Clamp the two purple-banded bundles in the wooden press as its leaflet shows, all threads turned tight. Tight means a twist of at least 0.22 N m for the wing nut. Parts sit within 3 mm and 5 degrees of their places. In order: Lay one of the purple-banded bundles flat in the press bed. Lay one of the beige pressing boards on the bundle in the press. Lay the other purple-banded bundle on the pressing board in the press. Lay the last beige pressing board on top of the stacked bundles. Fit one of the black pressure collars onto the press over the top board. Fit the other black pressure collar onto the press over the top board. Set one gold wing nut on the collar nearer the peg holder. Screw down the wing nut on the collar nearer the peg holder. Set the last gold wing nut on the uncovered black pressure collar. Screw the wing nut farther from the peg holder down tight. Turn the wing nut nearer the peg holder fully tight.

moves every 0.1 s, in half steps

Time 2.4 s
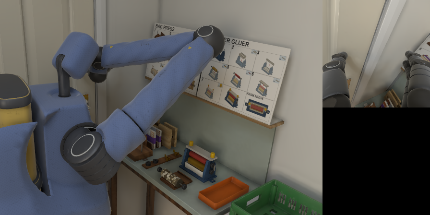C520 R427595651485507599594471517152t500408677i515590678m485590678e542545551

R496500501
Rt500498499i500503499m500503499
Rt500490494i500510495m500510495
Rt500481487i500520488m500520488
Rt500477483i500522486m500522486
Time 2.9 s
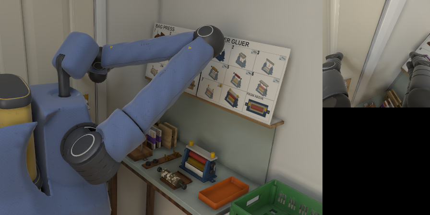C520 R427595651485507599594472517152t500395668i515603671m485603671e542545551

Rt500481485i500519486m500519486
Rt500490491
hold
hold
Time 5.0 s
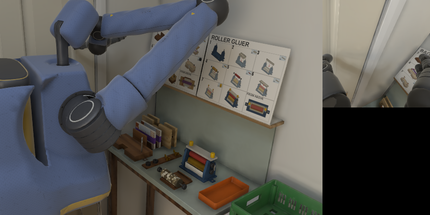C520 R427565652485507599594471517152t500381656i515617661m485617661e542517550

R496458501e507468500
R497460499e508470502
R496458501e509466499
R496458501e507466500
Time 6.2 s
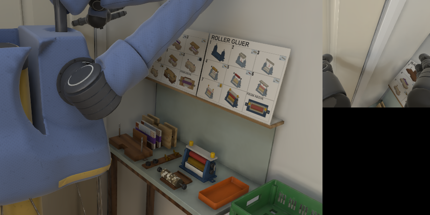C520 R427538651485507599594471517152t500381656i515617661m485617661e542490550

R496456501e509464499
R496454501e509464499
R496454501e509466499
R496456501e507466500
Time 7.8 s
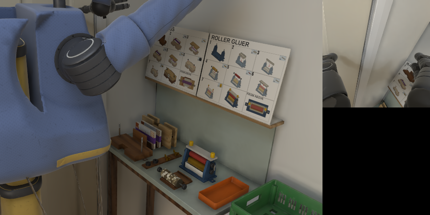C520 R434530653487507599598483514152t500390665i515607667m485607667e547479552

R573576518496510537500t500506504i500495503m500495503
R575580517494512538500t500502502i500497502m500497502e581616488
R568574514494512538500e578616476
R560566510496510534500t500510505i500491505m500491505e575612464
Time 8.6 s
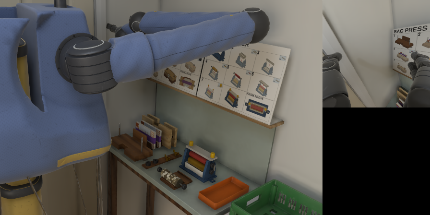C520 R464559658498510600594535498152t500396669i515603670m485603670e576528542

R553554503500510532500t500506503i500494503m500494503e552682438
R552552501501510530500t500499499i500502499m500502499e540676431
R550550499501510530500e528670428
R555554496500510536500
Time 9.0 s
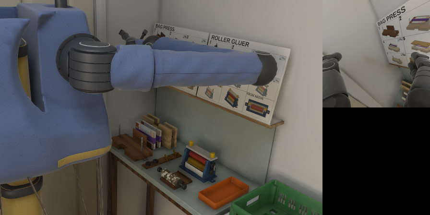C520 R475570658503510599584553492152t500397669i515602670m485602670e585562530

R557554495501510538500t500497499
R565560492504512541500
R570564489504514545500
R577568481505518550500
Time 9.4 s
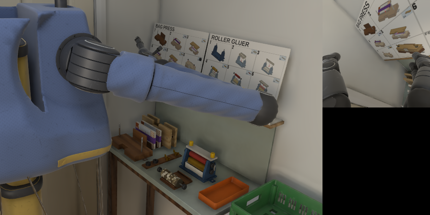C520 R492585656510512599559579485152t500394667i515604669m485604669e585592513

R581572476507520553500
R582572471509520556500e476612393
R582570464512520560500e477586392
R581566455512522560500e476572390
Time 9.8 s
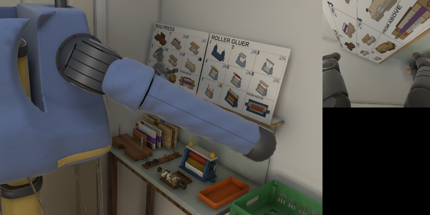C520 R510601649519512597517597484152t500394667i515604669m485604669e581614492

R580566448511524563500
R574556442514522560500
R573554433516524562500
R569548427517524561500e472526388
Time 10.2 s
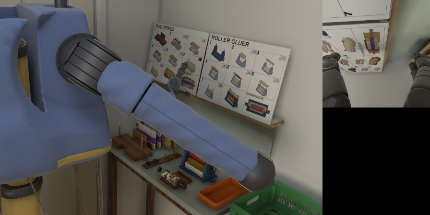C520 R525612637527514595475597493152t500394667i515604669m485604669e575626469

R567542421519524560500e474514387
R560536418519524557500e474506387
R554532415518522555500e473498393
R540522431515518543500e479490413
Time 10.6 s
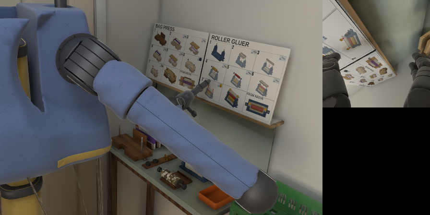C520 R539621619537515592436576513152t500394667i515604669m485604669e569627446

R529514454510514529500e487488441
R514504478506508515500
R503500493
hold
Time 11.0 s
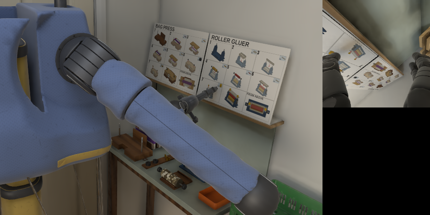C520 R544623612540516590427565521152t500394667i515604669m485604669e567626438

hold
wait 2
R494496502
R492496503
hold
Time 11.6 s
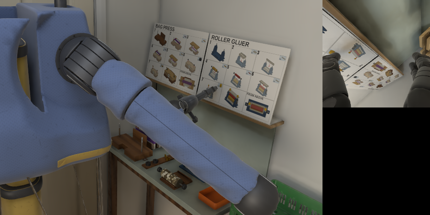C520 R544623612540516590427565521152t500394667i515604669m485604669e567627438

hold
hold
B498501502
B490505510
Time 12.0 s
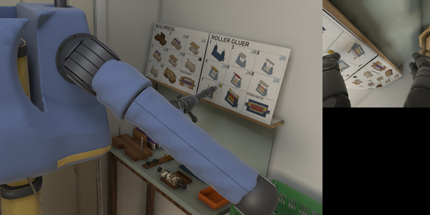C520 R543623613540516590427565521152t500394667i515604669m485604669e567627439

B477510521
B465514532
B455518541
B447521549
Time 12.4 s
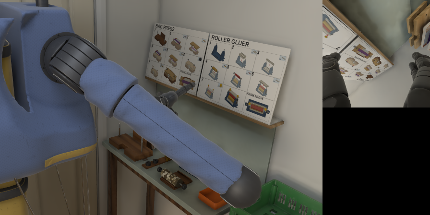C520 R514622623530516594425565513152t500394667i515604669m485604669e559627451

B444522552
B443523553
B443523552
B448520548
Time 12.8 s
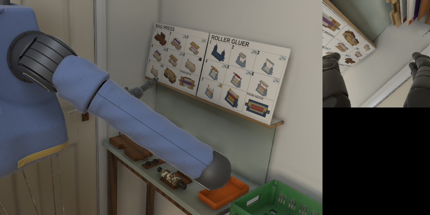C520 R472623633516516597424565502152t500394667i515604669m485604669e542627469

B458517539
B469513529
B480509518
hold
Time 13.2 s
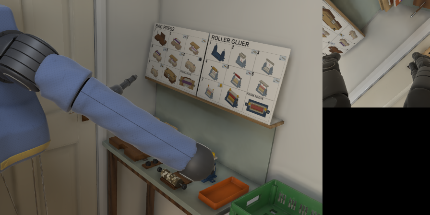C520 R451623636509516598424565496152t500394667i515604669m485604669e532627479

hold
hold
hold
hold
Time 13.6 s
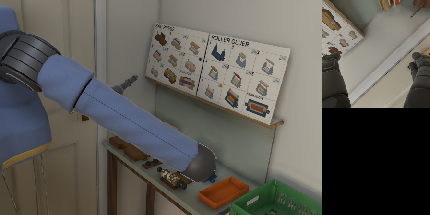C520 R452623636508516598424565496152t500394667i515604669m485604669e531627479

hold
hold
hold
hold
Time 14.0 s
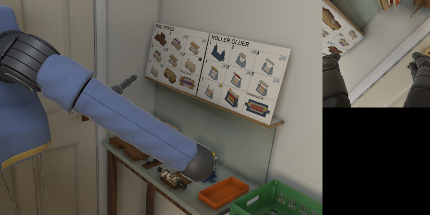C520 R452623636508516598424565496152t500394667i515604669m485604669e531627479

R496498499 E488501
E462502
E429503
E403505
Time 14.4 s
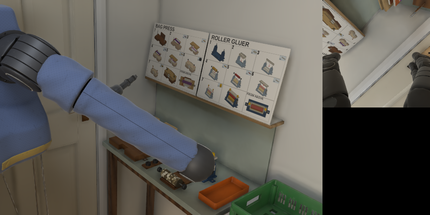C520 R451623636508516598424565496152t500394667i515604669m485604669e531627479

E392505
E402505
E432503
hold
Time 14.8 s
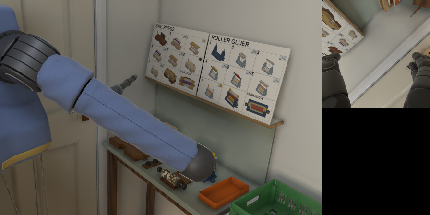C520 R451623636508516598424565496152t500394667i515604669m485604669e531627479

hold
hold
hold
hold
hold
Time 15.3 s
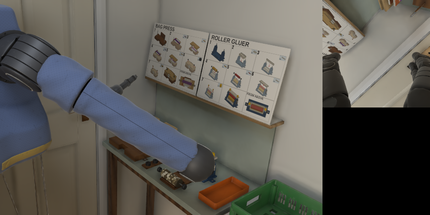C520 R451623636508516598424565496152t500394667i515604669m485604669e531627479

R502504504500504503500
R509516511502510507500
R520532520504518514500
R527546527506526521500
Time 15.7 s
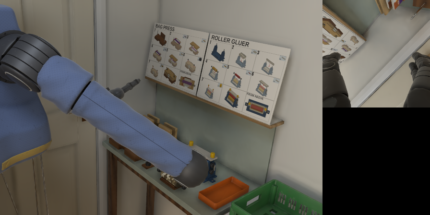C520 R455628639516515598419559504152t500394667i515604669m485604669e527633481

R535556533506532524500
R539562534507536525500e419598541
R541560536506538527500
R541560536506538527500
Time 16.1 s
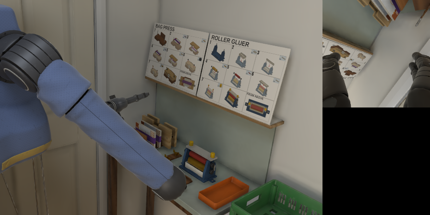C520 R464640647536516592413542526152t500394667i515604669m485604669e512653489

R541562536506538527500
R541564536506538527500
R541560536506538527500e394576545
R541558536506538527500e369586537
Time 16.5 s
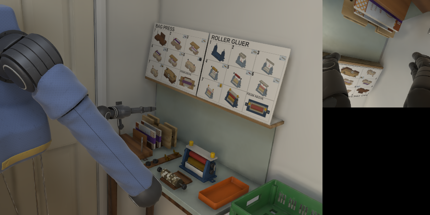C520 R475654654554521581416522550152t500394667i515604669m485604669e493668499

R541560536506536527500e352588535
R541560536505536525500e345578540
R540558533505536525500e344564547
R536552532506532524500e372540553
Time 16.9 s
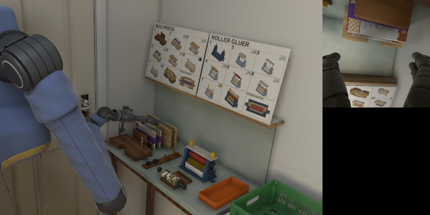C520 R483665661567529569427507568152t500394667i515604669m485604669e461684508

R526538522504524517500e415520543
R518522513502516510500e443510532
R507508504500508506500e467506516
R500502500
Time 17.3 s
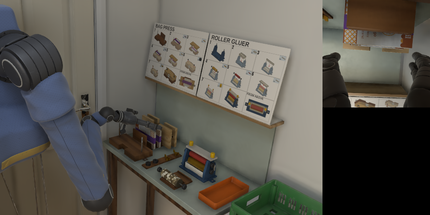C520 R488672664572534561435499576152t500394667i515604669m485604669e448687514

hold
hold
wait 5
R500496500
hold
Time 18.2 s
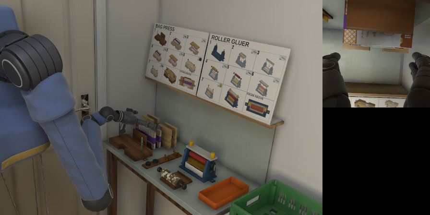C520 R488672664572535561435499576152t500394667i515604669m485604669e448687514

hold
hold
R488518495503500500500
R482540493
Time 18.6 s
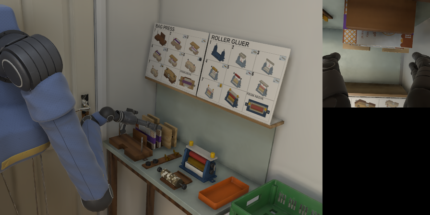C520 R487673664572534561436499576152t500394667i515604669m485604669e448688513

R484552494503502500500
R493548499
R497536500
R498522499
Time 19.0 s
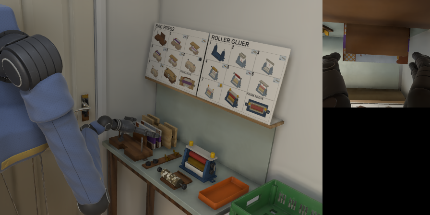C520 R486683664572533561436498577152t500394668i515604669m485604669e446689509

hold
hold
hold
hold
Rt500509506i500492505m500492505
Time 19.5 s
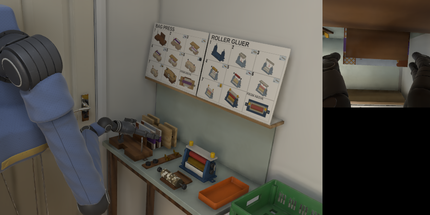C520 R486685663572533561436498577152t500394667i515604669m485604669e446689509

Rt500512508i500489507m500489507
Rt500512508i500489507m500489507
Rt500511504i500490505m500490505
Rt500501500i500501499m500499500
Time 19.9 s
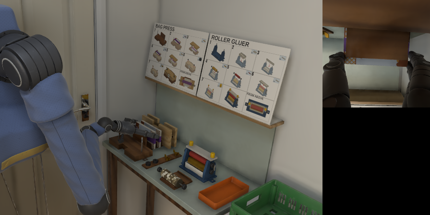C520 R486685663572534561436498577152t500404674i515595676m485596675e446689509

Rt500506502i500498500m500496501
Rt500511505i500494502m500492503
Rt500514506i500491504m500489505
R497498500i500491504
Ri500490504m500488505
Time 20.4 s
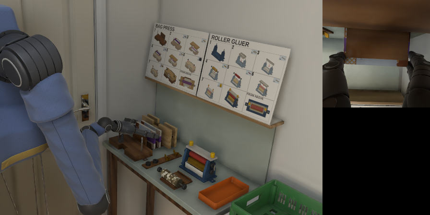C520 R486685663572534561436498577152t500405675i515594676m485596675e446689509

hold
hold
R498486499e511496502
R498472499
R497446500
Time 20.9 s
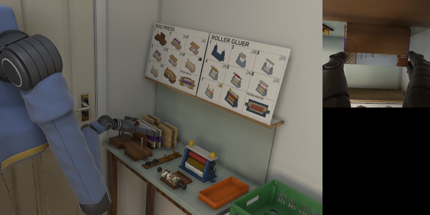C520 R486682663572533561436498577152t500405675i515594676m485596675e447689509

R496426499
R493408499e448506532
R493400496e403514535
R491400489500496500500e424510529
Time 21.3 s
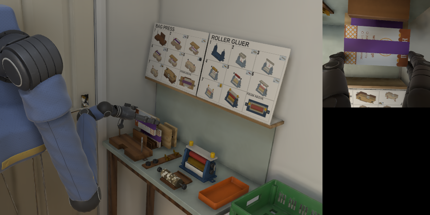C520 R485662663571534561435497576152t500405675i515594676m485596675e436690516

R492410479502492501500e501498514
R496430465503484503500e556496472
R498450453505476504500e577500427
R497466449506474505500e585498396
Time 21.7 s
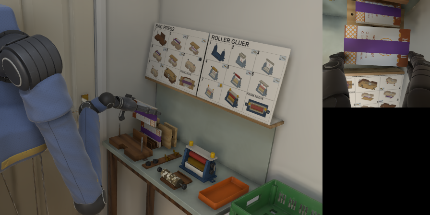C520 R484648655561534571426494567152t500405675i515594676m485596675e442690511

R494474449506472505500e597492380
R493480454505472504500e603482370
R494484458505476504500e598476373
R493486462505478504500
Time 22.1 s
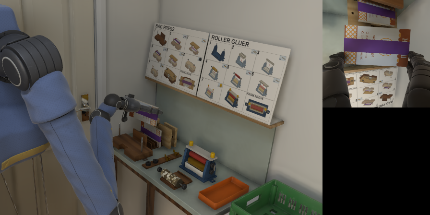C520 R483645647548534581417490554152t500405675i515594676m485596675e460687488

R491488465503478503500
R492486467502478504500e598448397
R492488464502476507500e621426401
R495492461499476507500e636408409
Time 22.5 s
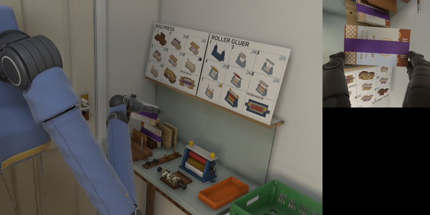C520 R482641638533534588409486540152t500405675i515594676m485596675e478678468

R493496462495478509500e636400430
R492498467491480511500e629398456
R491506476485486514500
R494510489477492514500
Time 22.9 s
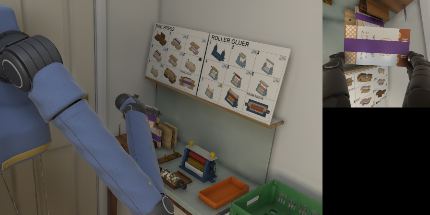C520 R481642632521542588407482531152t500405675i515594676m485596675e501661460

R494514498474498514500
R499516504474504512500
R499516507472506510500
R499514507474506509500
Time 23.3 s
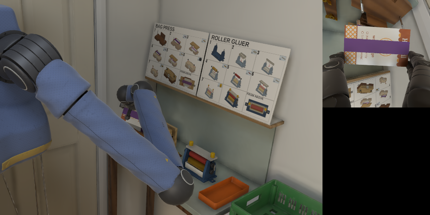C520 R480645633520557580409480536152t500405675i515594676m485596675e517648477

R502512507476506509500
R499510507478506507500
R499510507478508507500e546424590
R496510507478506507500e556402576
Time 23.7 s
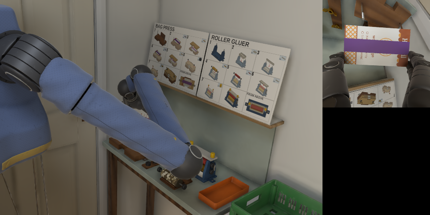C520 R480648635520568571412481543152t500405675i515594676m485596675e525636496

R498508506481506507500e559390557
R499506504482506505500e554394547
R499504504485504505500e542400540
R499504504485504505500e535408536
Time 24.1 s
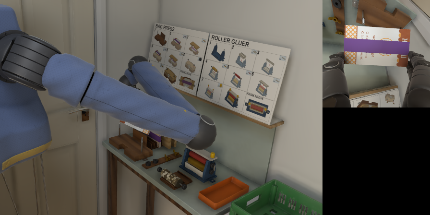C520 R480650636519576562414483548152t500405675i515594676m485596675e535614508

R498506506483504507500e527410539
R495508506479506508500e523408547
R495510509476506509500e518406553
R495512512476506509500e511408555
